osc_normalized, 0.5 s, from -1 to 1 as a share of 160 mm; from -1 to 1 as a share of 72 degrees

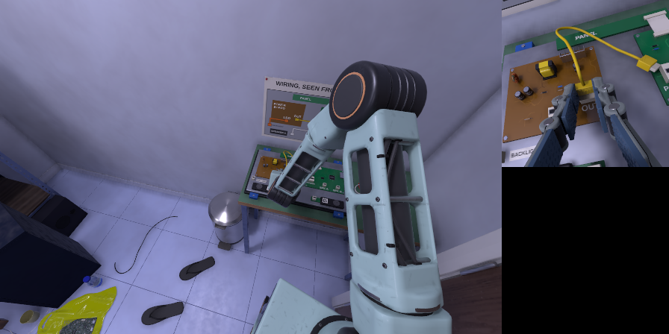R 506 313 62, 74 21 -64, 27 -96 0, 21. Base. Camera -14 174 741, 54 32 -78, 51 -86 0

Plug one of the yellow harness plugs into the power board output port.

[0.000, 0.000, 0.000, 0.000, 0.000, 0.000, 0.41, 0.000, 0.000, 0.000]
